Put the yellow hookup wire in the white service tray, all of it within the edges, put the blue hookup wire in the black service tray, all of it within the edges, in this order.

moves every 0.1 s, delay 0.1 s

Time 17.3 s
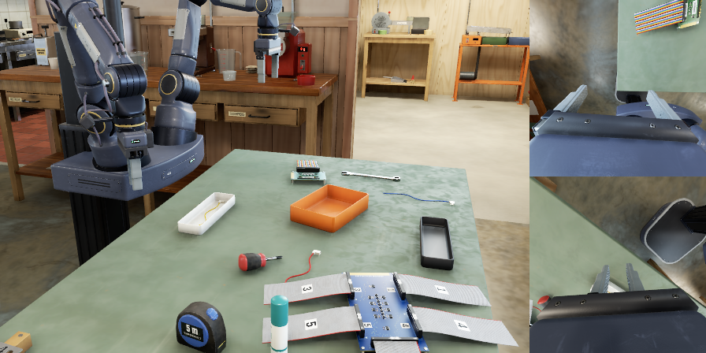C519 R425598510501600499464501593030e384492557 L503562662500600500464500407110e439492706

R452493477500523500500
R453493478500522500500
R453494478500522500500
R453494478500523501500
R453494478500523501500
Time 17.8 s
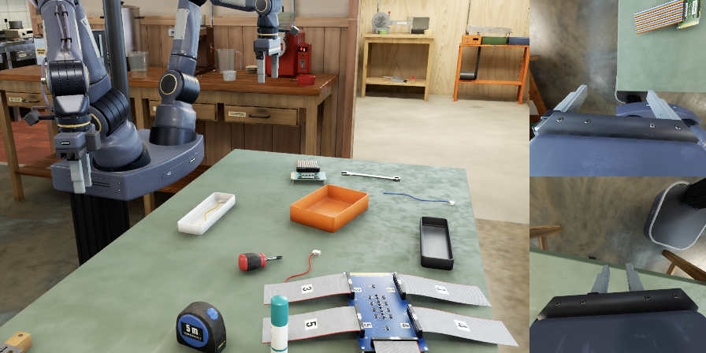C519 R401595498501600500505500600030e379492559 L503562662500600500464500407110e439492706

R458494480500520500500
R464495483500517500500
R474496488500512500500
R483498493499508500500
R490499496499505501500
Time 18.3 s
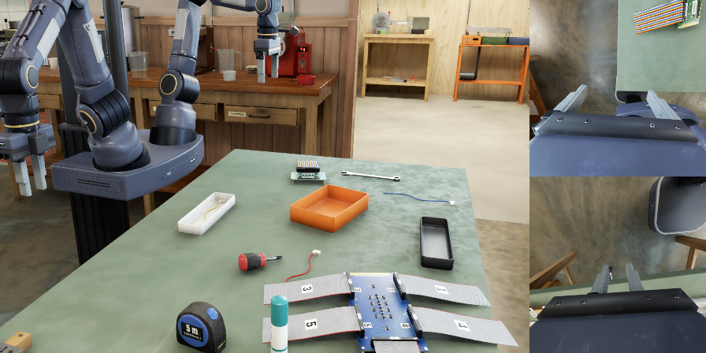C519 R381593488501600500537499593030e385493555 L503562662500600500464500407110e439492706

R494499498
hold
hold
hold
B500502500
B499507500
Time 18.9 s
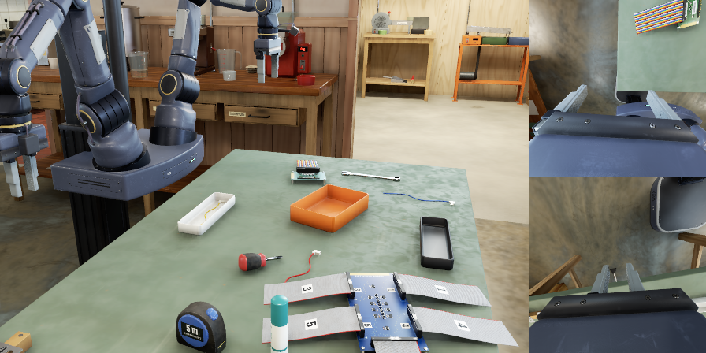C519 R378592487500600500542500591030e386493554 L503562662500600500464500407110e439492706

B499515500
B498525500
B498533500
B497540501
B496547501
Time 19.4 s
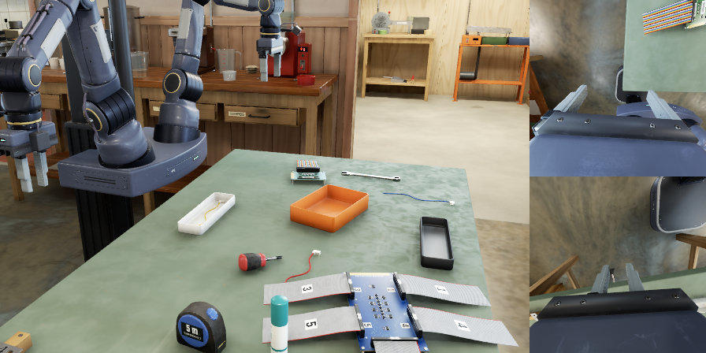C519 R381592496500600500541500591030e389493563 L506562671500600500464500407110e442492715

B496553501
R499499501 B496560500
B495565500
B494568501
B494570501
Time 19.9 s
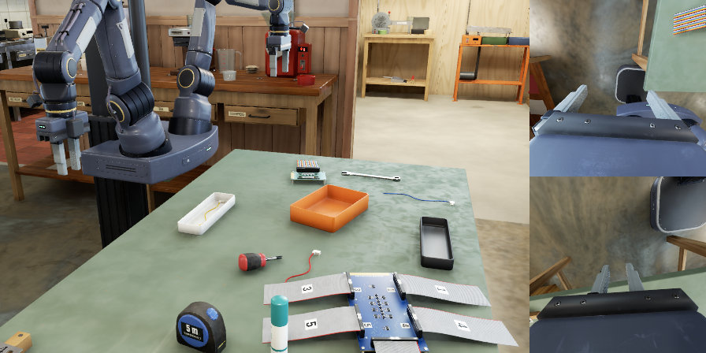C519 R389592524500600500541500591030e397493591 L514562699500600500464500407110e450492742

B495573501
B495573501
B494574501
B494572500
B494570500
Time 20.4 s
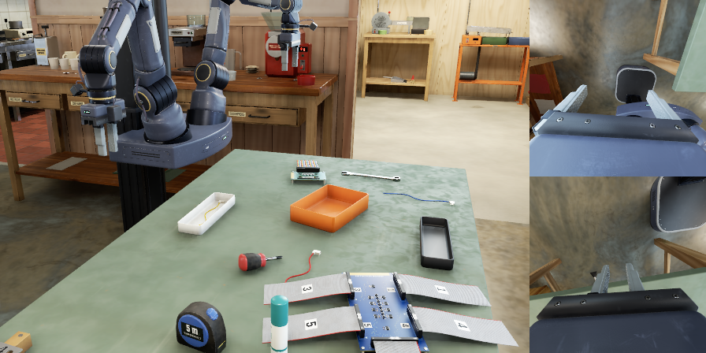C519 R402592564500600500541500591030e411493634 L526562739500600500464500407110e463492786

B495567501
B495564501
B496556501
B496552500
B497545500
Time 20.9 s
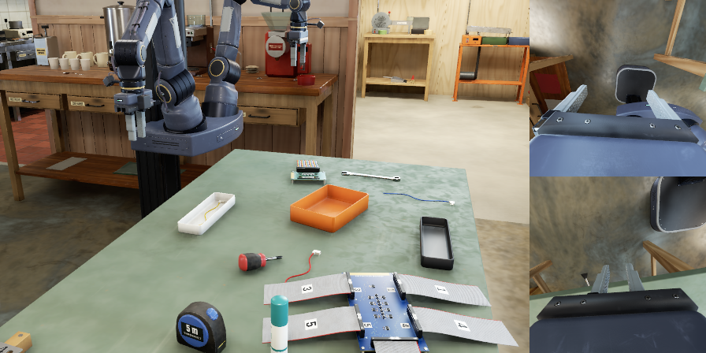C519 R411592593500600499541501591030e418493660 L534562769500600500465500406110e470492812

B497538500
B498530501
B498522501
B499513500
hold
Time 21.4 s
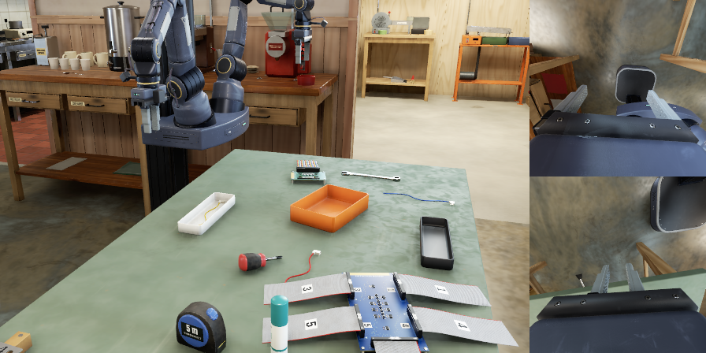C519 R417592612500600499541501591030e424493679 L540562788500600500465500406110e476492831

B503501500
B509500500
B515500500
B521501500
B528501499
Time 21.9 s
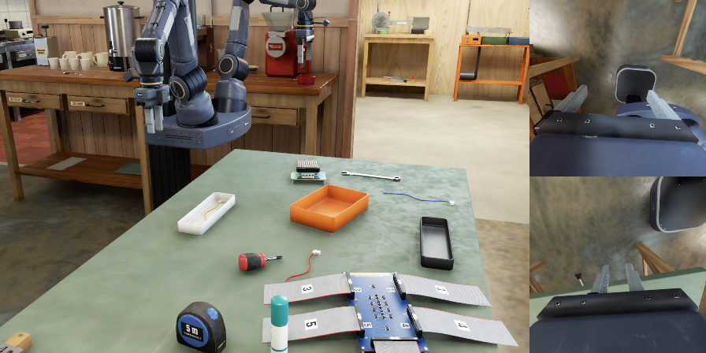C519 R421592611500600499541500591030e430493677 L544562787500600500465500406110e481492829

B533501499
B539501499
B544502499
B548502499
B553502499
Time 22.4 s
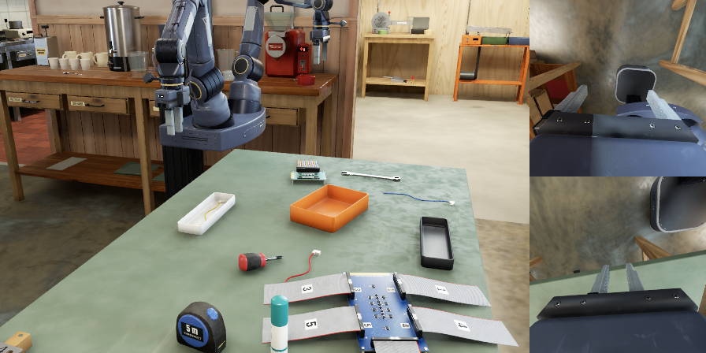C519 R436592605500600499541500591030e444493672 L560562781500600500464500407110e496492824

B558502499
B562503499
B565503499
B569503499
B571503498
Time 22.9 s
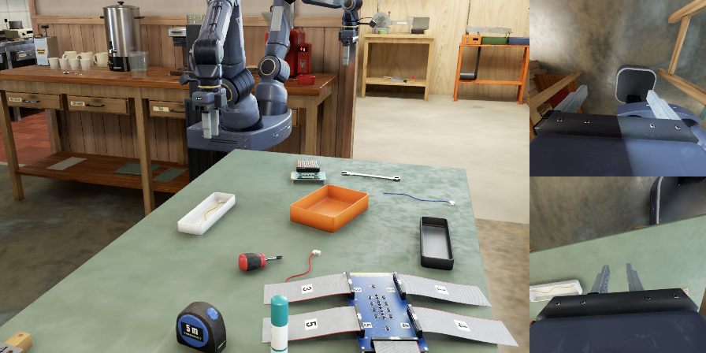C519 R468592594500600499541501591030e480493660 L593562770500600500464500407110e532492812

B574503498
B576503498
B575503499
B575503499
B578503499
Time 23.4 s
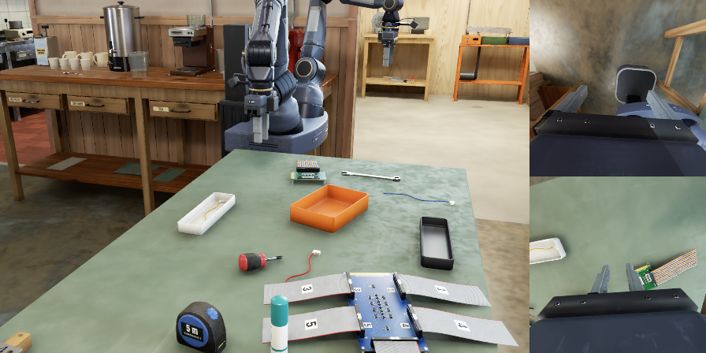C519 R504592582500600500542500591030e517493647 L630562756500600500463500407110e570492798

B575502498
B574502498
B574503498
B571503499
B570503499
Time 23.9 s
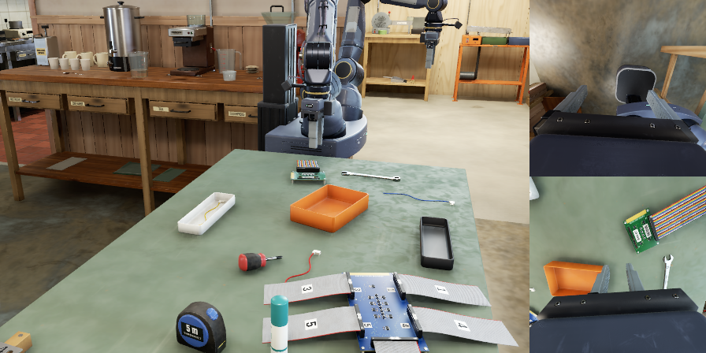C519 R541592568500600500542500591030e553493634 L667562742500600500463500407110e607492785

B568503499
B565503499
B560502499
B556502499
B552502499
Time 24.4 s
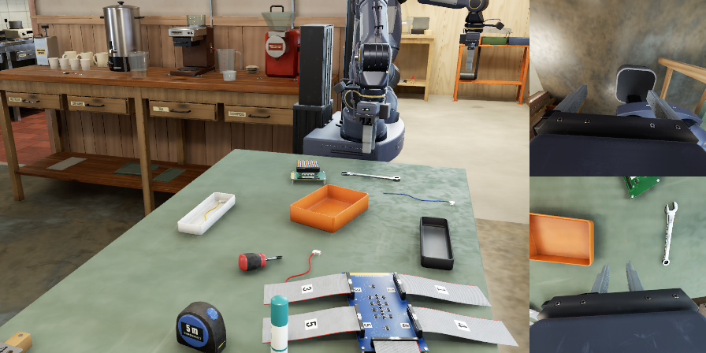C519 R572592557500600499543501590030e584493623 L699562731500600500463500407110e639492774

B546502499
B542502499
B535501499
B530501499
B524501499
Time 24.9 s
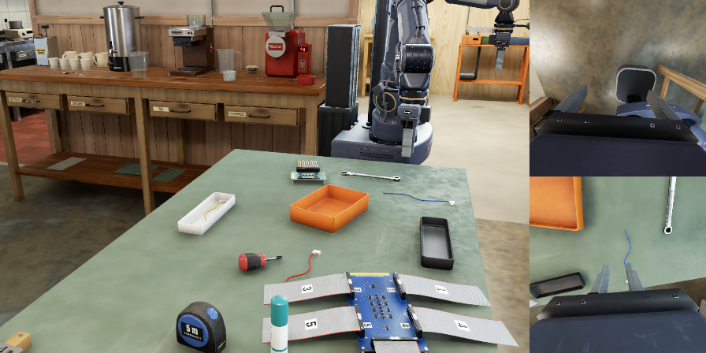C519 R593592550500600500543501590030e603493616 L721562723500600500462500407110e658492767

B518501500
B512500500
B506500500
hold
hold
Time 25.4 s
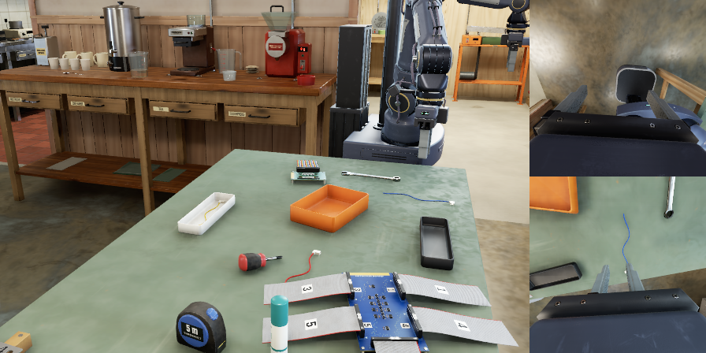C519 R599592547500600500543500590030e608493614 L727562720500600500462500407110e664492765

hold
hold
R500505501
R501512502
R502521503500499500500
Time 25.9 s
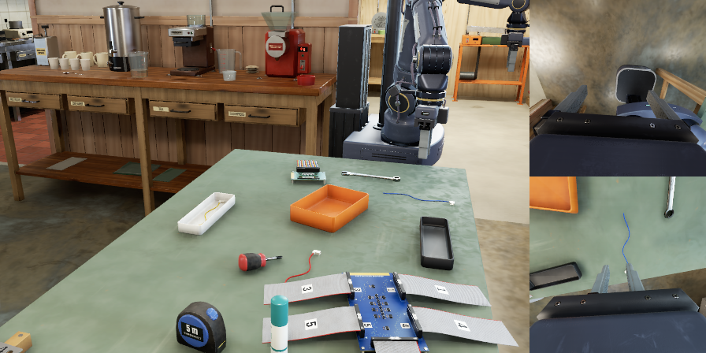C519 R599594547500600499543501590030e610493613 L727562720500600500462500407110e664492765

R504528504500498500500
R504535505500498500500
R504538505500498500500
R503536504500498500500
R502530503499498500500
